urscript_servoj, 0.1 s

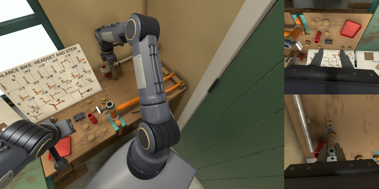R joints 26 44 8 69 -27 63 -81, 548 -421 892, 0 0 -100, -95 31 0, 21. L joints -45 13 4 125 -41 40 55, 338 -3 1023, 40 -16 -90, 37 93 0, 45. Torso joints 511. Base. Camera 17 -57 1512, 34 -43 -84, -78 -62 0
servoj([0.4462, 0.7637, 0.1398, 1.2018, -0.4773, 1.1018, -1.4052]) # right
rq_move(206) # right
servoj([-0.7941, 0.2326, 0.0645, 2.1841, -0.7071, 0.7039, 0.9519]) # left
rq_move(150) # left
set_torso([0.511])
set_base([0.000, 0.000, 0.0000])

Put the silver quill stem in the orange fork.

servoj([0.4249, 0.6944, 0.1468, 1.2284, -0.4669, 1.1503, -1.3961]) # right
rq_move(232) # right
servoj([-0.7944, 0.2320, 0.0644, 2.1852, -0.7077, 0.7033, 0.9527]) # left
set_base([0.000, 0.000, -0.0001])
